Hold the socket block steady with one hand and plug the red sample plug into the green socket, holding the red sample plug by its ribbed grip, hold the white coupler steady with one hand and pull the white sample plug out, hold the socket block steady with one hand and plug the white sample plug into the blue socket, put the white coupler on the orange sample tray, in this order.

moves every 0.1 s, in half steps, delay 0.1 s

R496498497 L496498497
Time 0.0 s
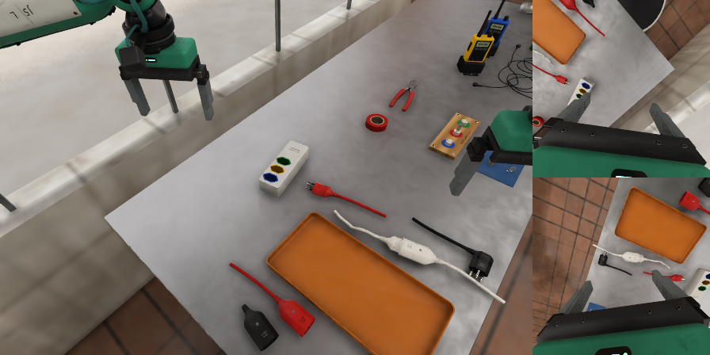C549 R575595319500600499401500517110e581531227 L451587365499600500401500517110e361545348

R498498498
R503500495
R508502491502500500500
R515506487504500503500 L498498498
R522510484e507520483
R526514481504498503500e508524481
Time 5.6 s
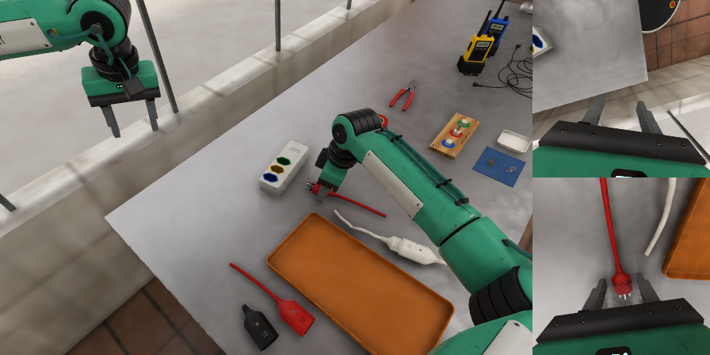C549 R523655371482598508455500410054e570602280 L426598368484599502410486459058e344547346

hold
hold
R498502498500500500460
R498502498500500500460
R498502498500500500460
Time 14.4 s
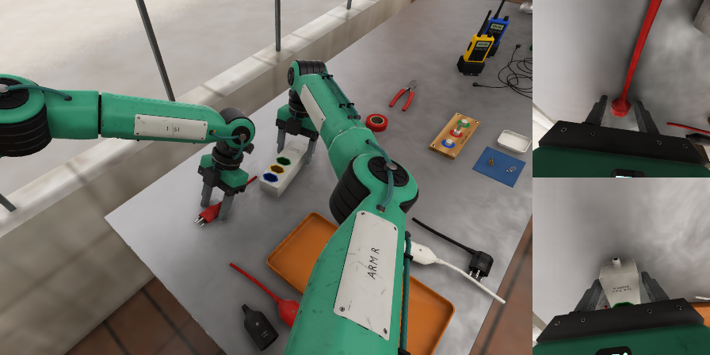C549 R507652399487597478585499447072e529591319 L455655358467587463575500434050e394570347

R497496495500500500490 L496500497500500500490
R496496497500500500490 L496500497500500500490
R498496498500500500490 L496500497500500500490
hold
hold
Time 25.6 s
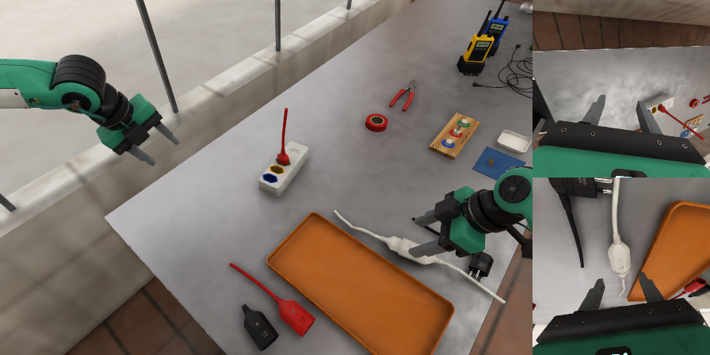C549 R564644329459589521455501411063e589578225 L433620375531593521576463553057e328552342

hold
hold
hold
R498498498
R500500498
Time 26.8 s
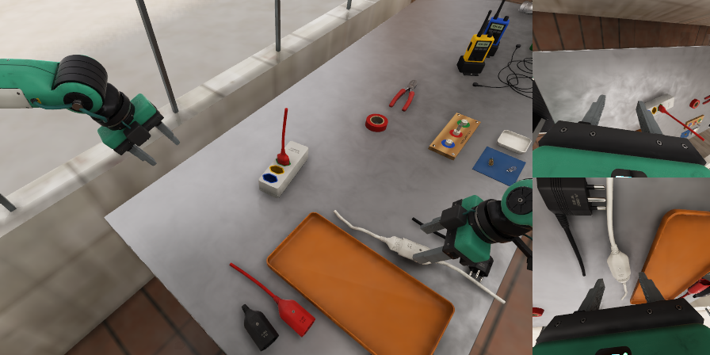C549 R565645328459588522452500412063e589577223 L434620375531593521577463553057e328552342

R484538507500498502497
R489536504
R494526501
R496518499
R498510498
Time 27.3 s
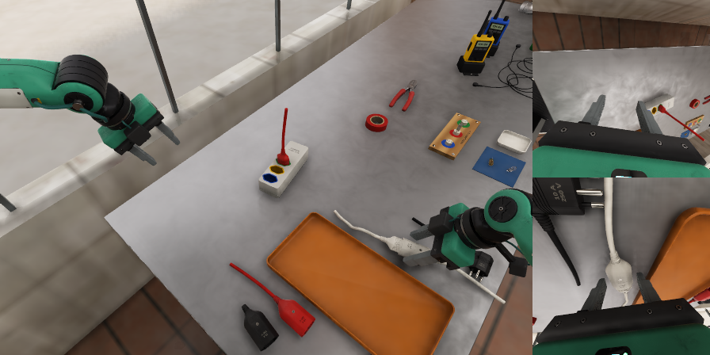C549 R563654329458588522453499412056e589581226 L434620375531593521577463553057e328552342

hold
hold
R498496500502500500460
R498496500502500500460
R498498498500500498460
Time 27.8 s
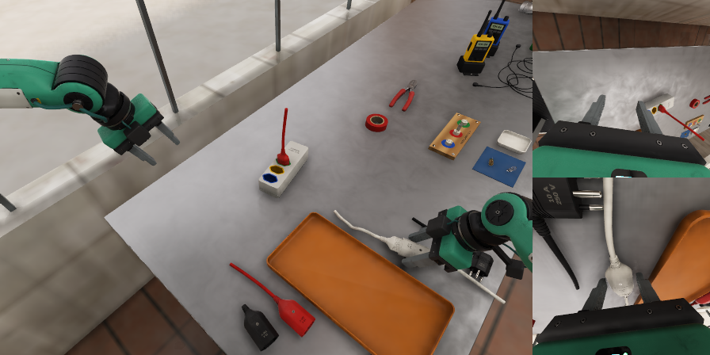C549 R563655329458588522453500412044e589581226 L434620375531593521577463553057e328552342

R498498498500500498490
R498498498500500500490
R498498498500500500490
hold
hold
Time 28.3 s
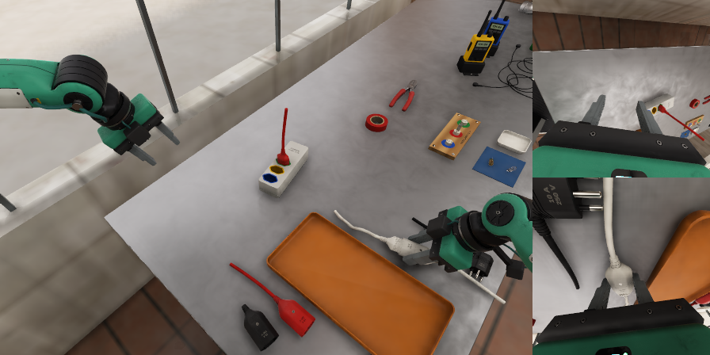C549 R563655329458588522453500412041e589581226 L434620375531593521577463553057e328552342

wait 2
R495472495
R487446491500498500500
R464432499
R435438509500496500500
R411454525
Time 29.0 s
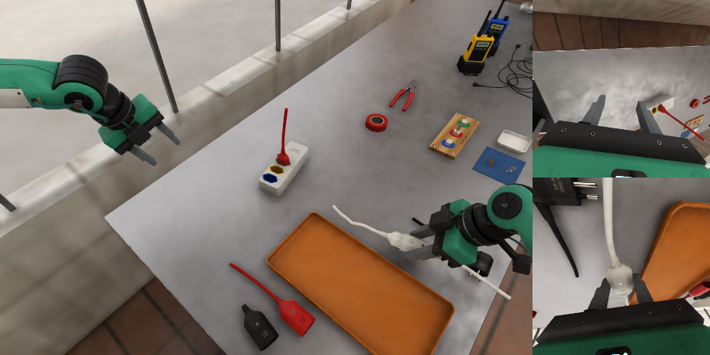C549 R560647328458588522453500412041e589579225 L434620375531593521577463553057e328552342

R398476533500496500500e498526553
R391490535e493536566
R393492536500496502500e491540567
R395498534e485544575
R397498537502496500500e483542576
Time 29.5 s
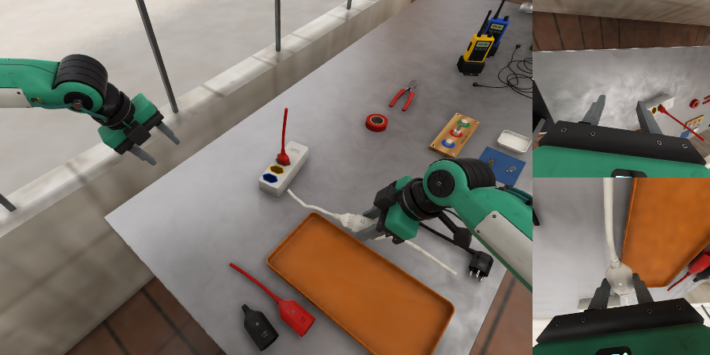C549 R535641337457588520456499410041e588586237 L434620375531593521577463553057e328552342

R395498534
R397498535500498500500
R399498535500496500500
R399498535
R397498535500496500500
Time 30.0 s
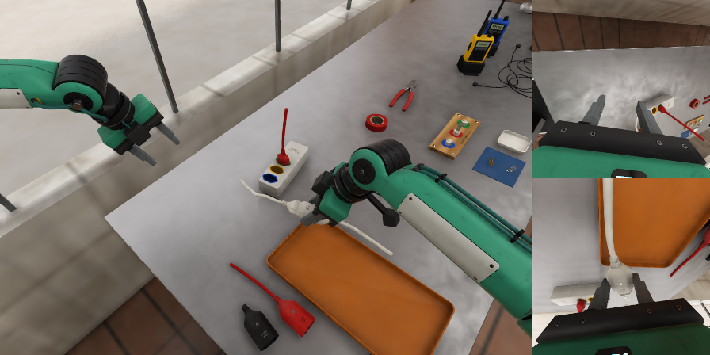C549 R508641346457588519459500409041e582596257 L434620375531593521577463553057e328552342

R397498535 L501502496498500500500
R397498535500498500500e448522587 L512522492487492495500
R397498535502498500500e444518585 L523542488477482491500
R397502537502496500500 L525546489471478490500
R397510537 L521538488471478490500
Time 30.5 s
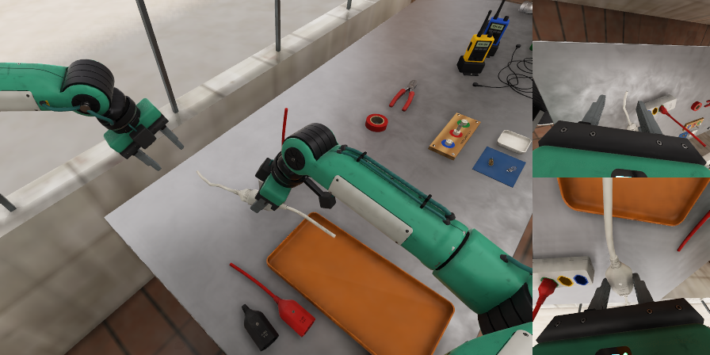C549 R482641356456588518461500408041e570603279 L436624374532593515572465560057e330556343

R402520533500496500500 L518530489471476490500
R413532529 L516524489471476490500
R437540520502498500500 L516524489472478488500
R463542511502498500500 L516526489472478488500
R483538503500496500500 L518528489471478490500
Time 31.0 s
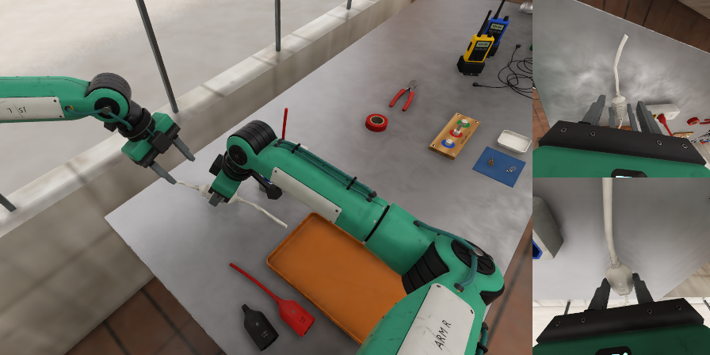C549 R458648365456588517464500407041e553610295 L441633372539592498555479581057e333565345

R494528501 L520532490471478490500
R498514498 L516542491471478490500
L512546492473478491500
L507530495483486495500
L503510496
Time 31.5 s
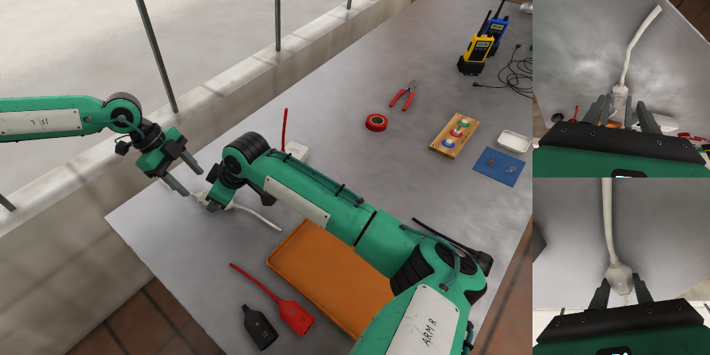C549 R456654365456588516466500406041e551613296 L446643370549586483536498593057e335576346

hold
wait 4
R500498498
hold
hold
L510518492500500500497
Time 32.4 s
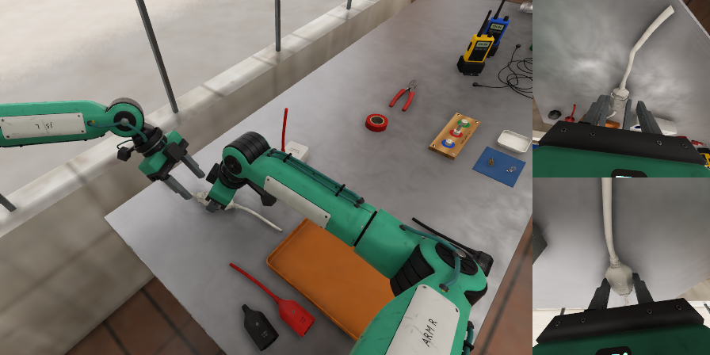C549 R456654365456588516466500406041e551613296 L446645370550585482534500594057e335577346

L519538487500502500494
R500498500 L516542489500504500500
L507532493
L503522496500502498500
L501516496
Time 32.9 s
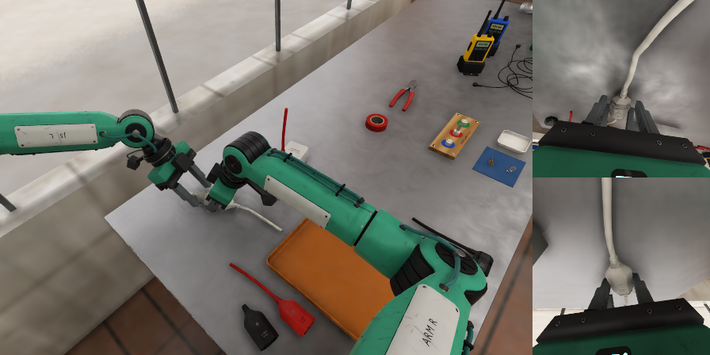C549 R456654366456588516466500406041e551613296 L449652368550585481535501594051e338582346

hold
hold
L498498498500500500460
L498498498500500500460
L498498498500500500460
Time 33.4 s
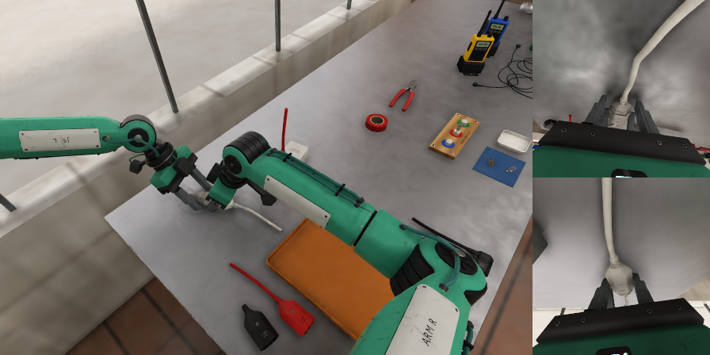C549 R456654366456588516466500406041e551613296 L449655368550584480536500593051e338583346

L500498498500500500465
hold
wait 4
L490498500
L483498503
L476498506
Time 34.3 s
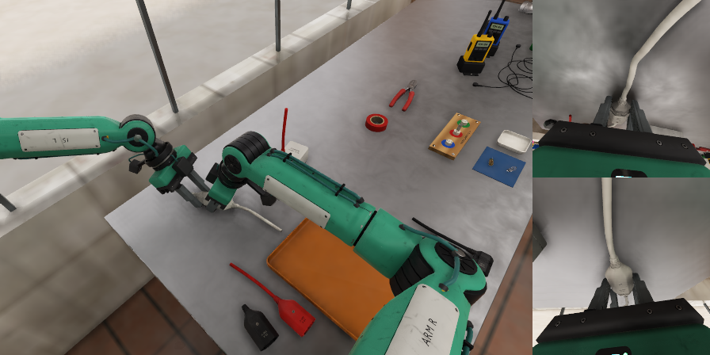C549 R456654366455588516466500406041e551613296 L449655368550584480536500593034e338583346

L472500509
L467500512
L460500515
L449498518
L454496515
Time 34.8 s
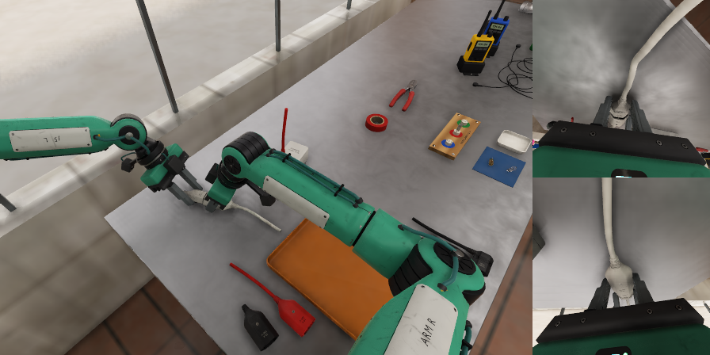C549 R456654366455588516466500406041e551613296 L442655370550584480536501593034e334584345

L471498511
hold
L498498498
hold
hold
